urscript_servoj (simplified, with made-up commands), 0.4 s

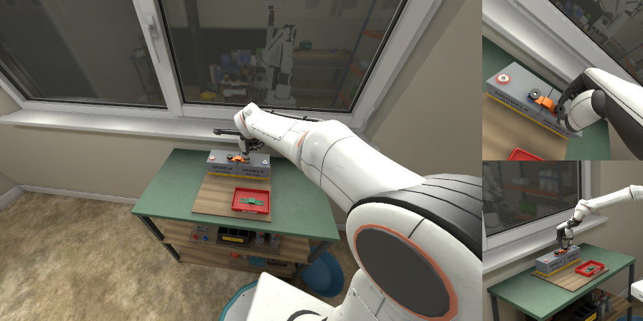R joints -43 9 101 -36 45 29, 538 401 143, 0 0 -100, 96 30 0, 9, tips 15 46 176, 25 89 178, 10 63 99, -14 58 89, -30 58 80. Torso joints 353. Camera 16 192 644, 66 30 -69, 41 -91 0
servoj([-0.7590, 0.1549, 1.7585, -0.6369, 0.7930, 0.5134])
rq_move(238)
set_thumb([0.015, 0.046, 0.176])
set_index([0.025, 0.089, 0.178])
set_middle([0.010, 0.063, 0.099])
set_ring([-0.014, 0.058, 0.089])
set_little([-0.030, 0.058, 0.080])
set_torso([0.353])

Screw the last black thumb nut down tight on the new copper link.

servoj([-0.7601, 0.1556, 1.7576, -0.6377, 0.7963, 0.5136])
rq_move(228)
set_thumb([0.021, 0.041, 0.177])
set_index([0.022, 0.094, 0.178])
set_middle([0.010, 0.063, 0.098])
set_ring([-0.014, 0.058, 0.088])
set_little([-0.030, 0.058, 0.081])
